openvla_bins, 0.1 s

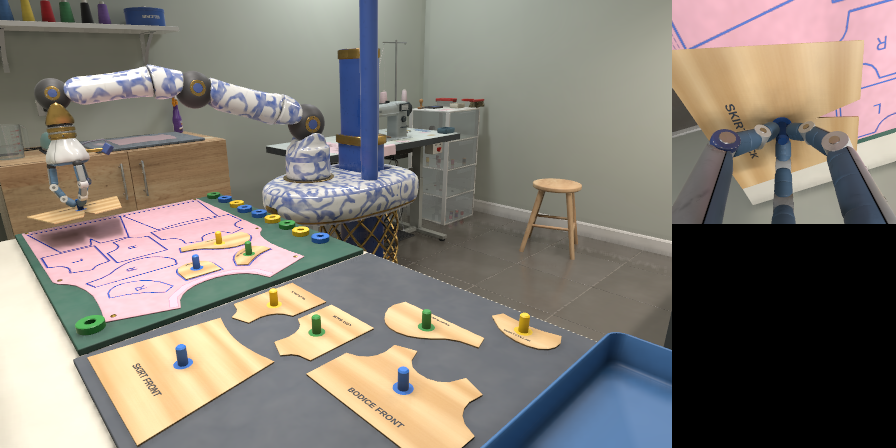R -632 -58 1128, 11 97 22, -9 23 -97, 9, tips 0 -14 146, 10 6 146, -11 5 147. Base. Camera 386, -3 -95 -32

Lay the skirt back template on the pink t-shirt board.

128 133 129 128 127 131 0 128 128 128 128 128 128 128 128 128 128 128 128
